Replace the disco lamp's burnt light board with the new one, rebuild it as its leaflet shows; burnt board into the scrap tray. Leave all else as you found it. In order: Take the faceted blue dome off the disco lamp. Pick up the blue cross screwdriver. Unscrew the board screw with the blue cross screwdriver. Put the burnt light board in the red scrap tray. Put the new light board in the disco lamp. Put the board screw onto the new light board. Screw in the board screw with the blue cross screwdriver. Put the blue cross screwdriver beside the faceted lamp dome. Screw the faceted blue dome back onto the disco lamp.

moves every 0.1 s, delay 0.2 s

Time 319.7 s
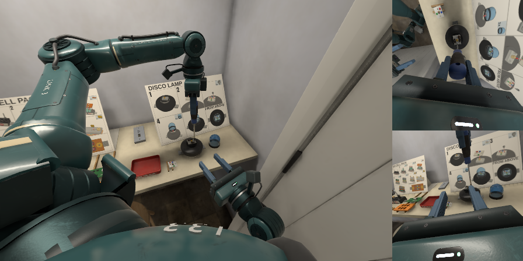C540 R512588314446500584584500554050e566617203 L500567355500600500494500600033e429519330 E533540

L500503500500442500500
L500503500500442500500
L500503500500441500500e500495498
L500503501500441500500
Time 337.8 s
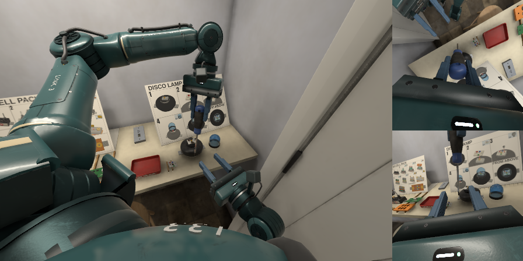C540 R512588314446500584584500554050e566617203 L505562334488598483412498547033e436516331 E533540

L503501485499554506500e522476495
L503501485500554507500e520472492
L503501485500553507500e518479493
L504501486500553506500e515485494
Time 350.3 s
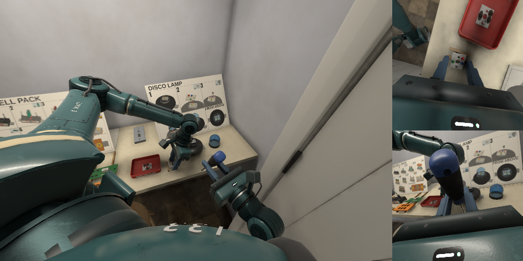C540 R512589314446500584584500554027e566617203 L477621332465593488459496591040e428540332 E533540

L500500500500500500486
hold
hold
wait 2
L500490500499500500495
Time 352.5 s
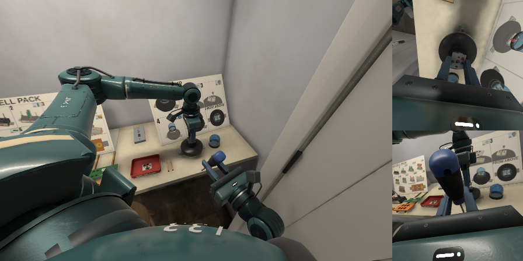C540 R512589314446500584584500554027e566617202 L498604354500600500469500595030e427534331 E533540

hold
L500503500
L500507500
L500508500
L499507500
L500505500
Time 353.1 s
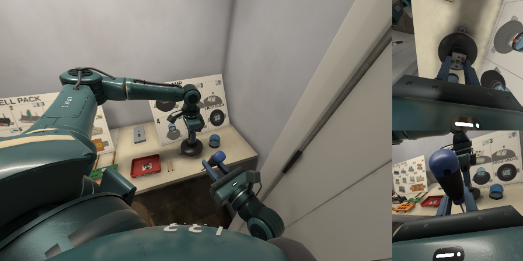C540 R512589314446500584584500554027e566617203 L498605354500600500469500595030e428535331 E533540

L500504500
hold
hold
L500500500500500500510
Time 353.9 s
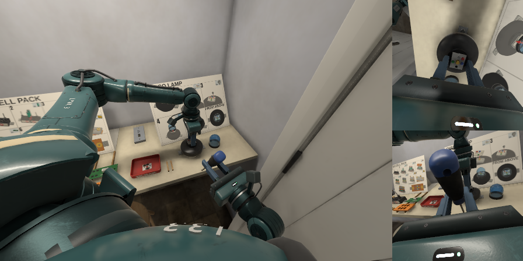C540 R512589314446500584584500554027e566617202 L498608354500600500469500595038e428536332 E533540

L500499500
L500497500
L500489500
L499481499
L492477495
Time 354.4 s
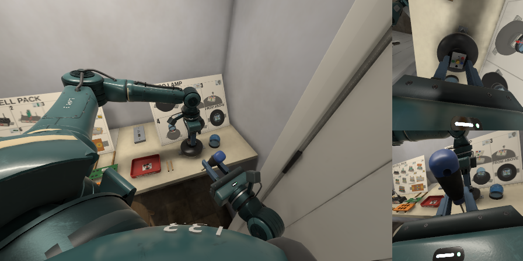C540 R512589314446500584584500554027e566617202 L498607354500600500469500595038e428536332 E533540

L482479490
L467491483e466498482
L456504477
L451510474
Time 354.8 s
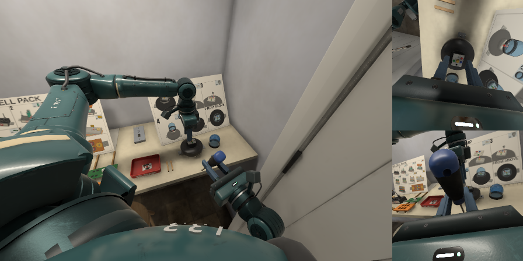C540 R512589314446500584584500554027e566617203 L492598351500600500469500595038e422534329 E533540

L450511473
L450511473
L452511473500500500500
L458514477
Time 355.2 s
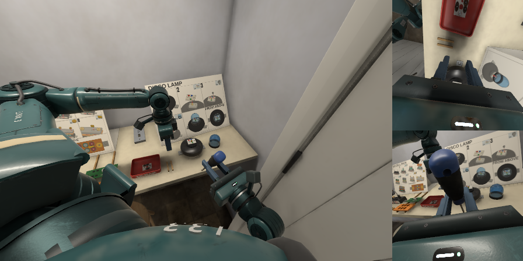C540 R512589314446500584584500554027e566617202 L471602340500600500469500595038e403538315 E533540

L467517483e478511463
L481520490e490508480
L493520496
L499517500
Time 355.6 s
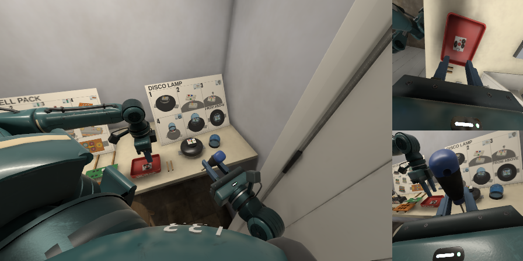C540 R512588314446500584584500554027e566616203 L454608331500600501469500595038e389543296 E533540

L500513500
L500507500
hold
hold
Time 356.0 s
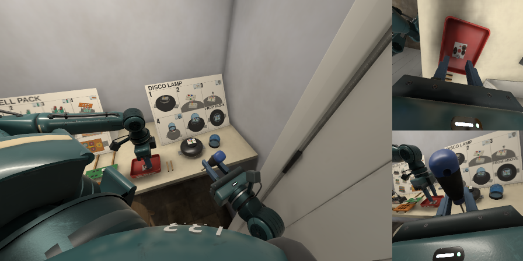C540 R512588314446500584584500554027e566617202 L453615330500600500469500595038e388544295 E533540

hold
L500506501500500500482
L500512501
L500512500
L500509500
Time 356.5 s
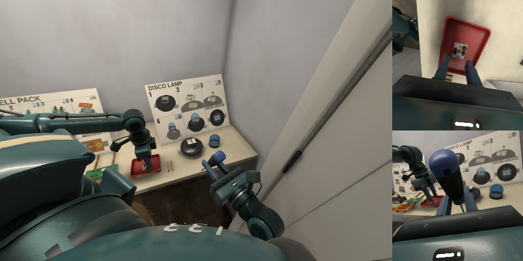C540 R512588314446500584584500554027e566617203 L453616331500600500469500595032e389544296 E533540

hold
hold
hold
L500500500500500500488
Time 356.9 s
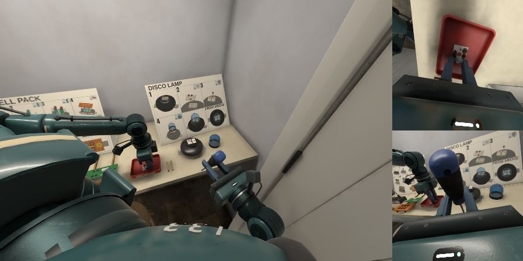C540 R512589314446500584584500554027e566617203 L453620331500600500469500595020e389544297 E533540

hold
hold
hold
L500500500500500500497
hold
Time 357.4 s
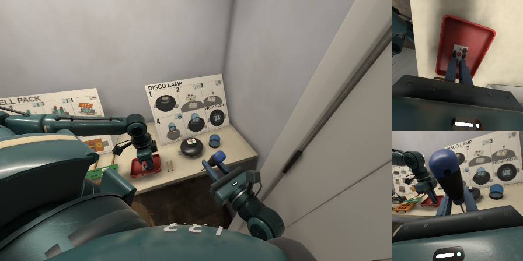C540 R512589314446500584584500554027e566617203 L453620331500600500469500595009e389544297 E533540

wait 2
L500489500
L502478501
L509471504
L519469509
L533476517
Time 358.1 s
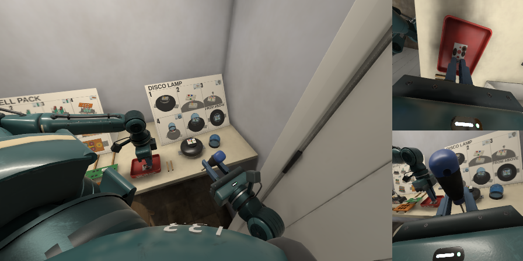C540 R512588314446500584584500554027e566617203 L454616331500600500469500595008e389544296 E533540

L545483524
L550487526
L552487526e545482543
L552486526
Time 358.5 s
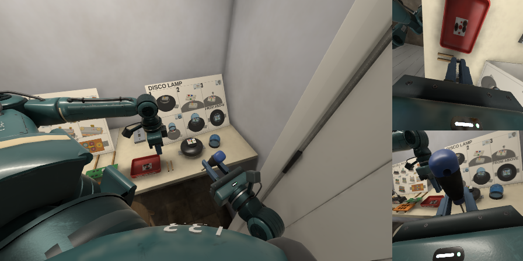C540 R512589314446500584584500554027e566617202 L467605338500600500469500595008e398540309 E533540

L550486527
L546489524
L540492521
L525502513
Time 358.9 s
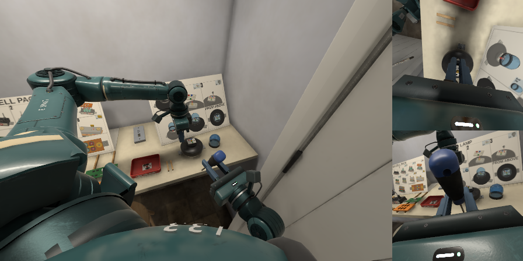C540 R512588314446500584584500554027e566617203 L489599349499600500469500595008e418533327 E533540

L511512506
L502515502
L500512501
L500507500
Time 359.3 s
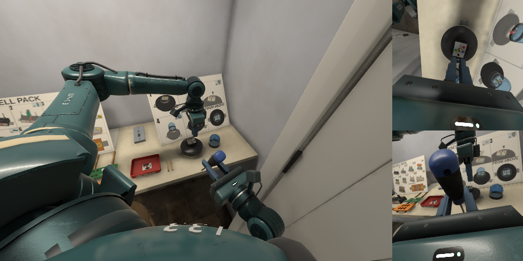C540 R512588314446500584584500554027e566617203 L501599355500600500469500595008e430532332 E533540

hold
hold
L499503500
L499507500
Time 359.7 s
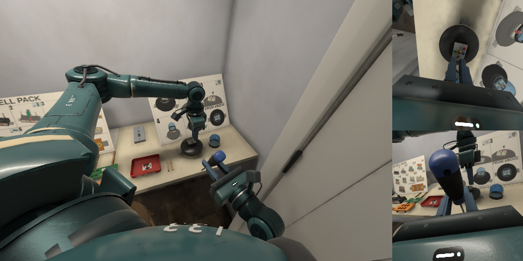C540 R512588314446500584584500554027e566617203 L502603355500600500469500595008e431534333 E533540

L499508500
L500507500
L500505500
L500504500e500499500
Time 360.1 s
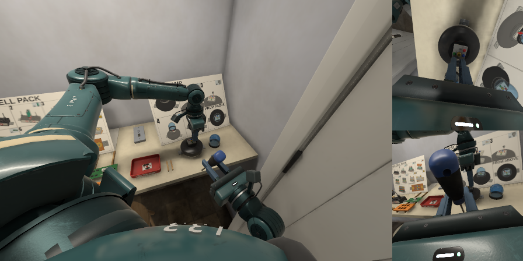C540 R512588314446500584584500554027e566617203 L501605355500600500469500595008e431534333 E533540

Le501497500
hold
hold
hold
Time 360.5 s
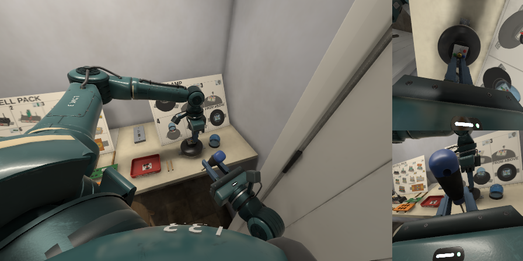C540 R512588314446500584584500554027e566617203 L501606355500600500469500595008e431534333 E533540

L500500500500500500540
L500499500500500500540
L500499500500500500538
L500497500
L500488500
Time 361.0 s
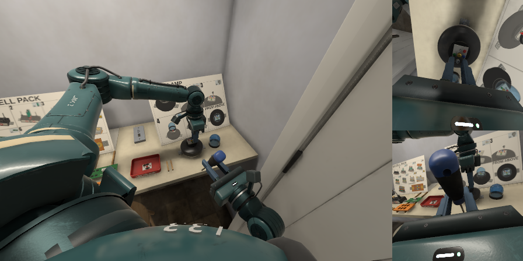C540 R512588314446500584584500554027e566617203 L501606355500600500469500595022e431534333 E533540

L500477498500501500500
L501468491501509503500
L502465483502519507500
L505466470504532511500e514481502
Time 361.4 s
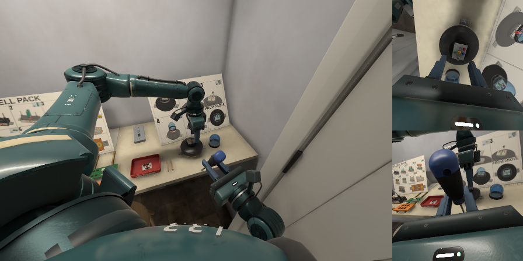C540 R512588314446500584584500554027e566617203 L501601355500600500470500595051e430532332 E533540

L506470460505543515500e519476502
L507472457505548517500
L508473456505549517500
L510475456505546515500
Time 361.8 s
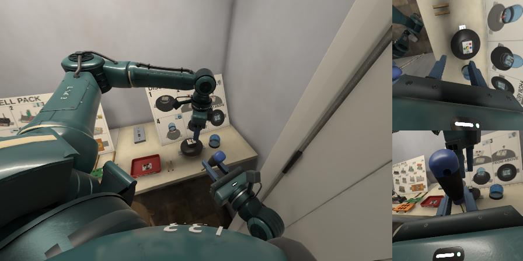C540 R512589314446500584584500554027e566617203 L503587343487599509516493599051e435525333 E533540

L512480456505540514500e537475498
L517492457503528510500
L520503461501514505500
L518508468500505502500
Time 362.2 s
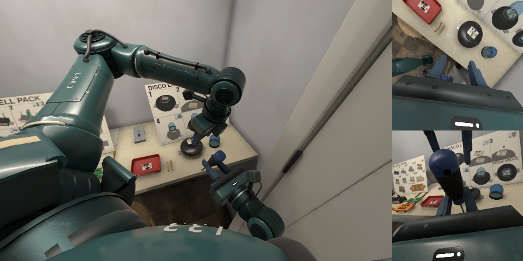C540 R512588314446500584584500554027e566617203 L507576324477592531576497565051e450514333 E533540

L515508476
L511507483
L507505489
L504503494
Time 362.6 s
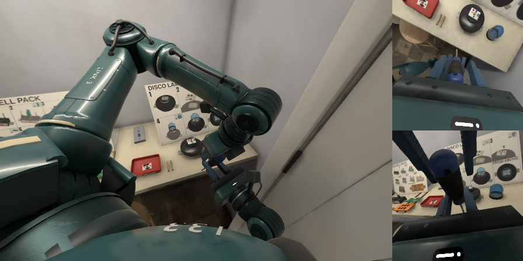C540 R512588314446500584584500554027e566617203 L515578309477590536584500554051e467512332 E533540

hold
L500500500
hold
L500500500500500500460
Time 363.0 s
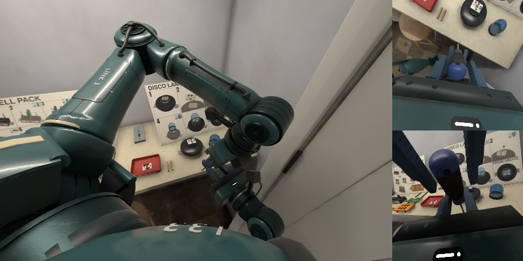C540 R512588314446500584584500554027e566617203 L517579306477591536584500554051e471512331 E533540

L500500500500500500460
L500500500500500500460
L500500500500500500465
hold
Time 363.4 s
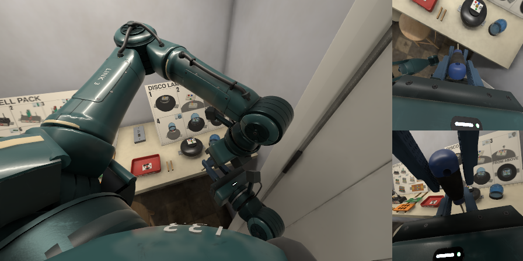C540 R512588314446500584584500554027e566617203 L517579306477591535584500554035e471512331 E533540

hold
R500500500500500500523
L500499500
hold
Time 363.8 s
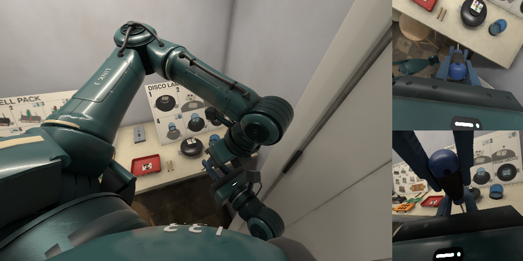C540 R512588314446500584584500554027e566617203 L517579306477591535584500554033e471512331 E533540

hold
hold
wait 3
L498495504
L494487509
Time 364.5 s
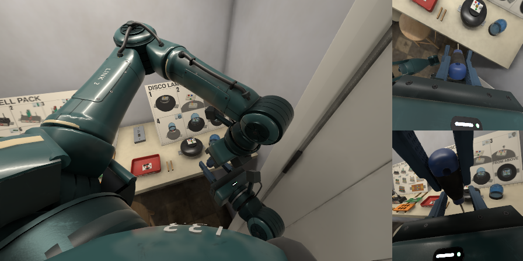C540 R512588314446500584584500554050e566617203 L517579306477591535584500554033e471512331 E533540

L490477516500499500500e475482496
L486467522500497499500e467475491
L485467523500488498500e467479491
L487476521500475497500e476481490
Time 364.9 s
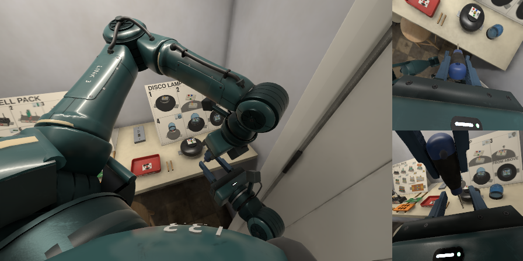C540 R512588314446500584584500554050e566617202 L514574310477591535584500555033e465509331 E533540

L490485519500463496500e485488493
L493492516501454495500e490497498
R500500500 L494497515501449494500e490501500
L495498515501449494500e487502500
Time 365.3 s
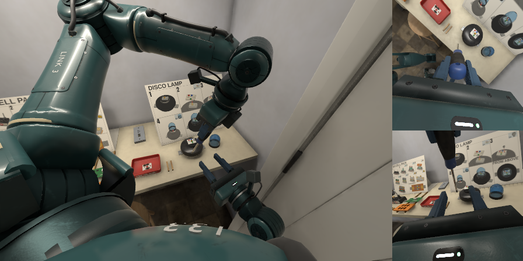C540 R512588314446500584584500554050e566617203 L508563320470592525559497580033e453501327 E533540

L496497514500449493500e485503500
L497497514500449493500e483504500
L497497515501448494500e481504499
L498497515501448494500
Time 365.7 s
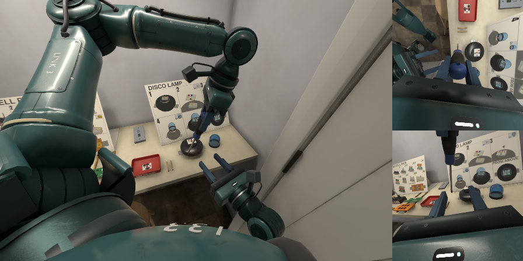C540 R512588314446500584584500554050e566617203 L506561326469595501485494599033e448502327 E533540

L498497516502448495500
L498497517503449497500
L497497518504449500500
L497497519505448502500e490495494
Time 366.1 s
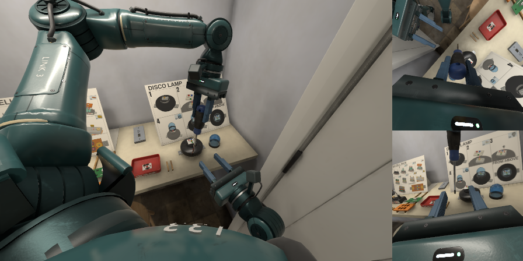C540 R512588314446500584584500554050e566617203 L505560333486598484419498558033e439504326 E533540

L497497519506448503500e492496495
L496496519506448504500e492501498
L495497519506448504500e493503499
L496497520506449504500e495503500
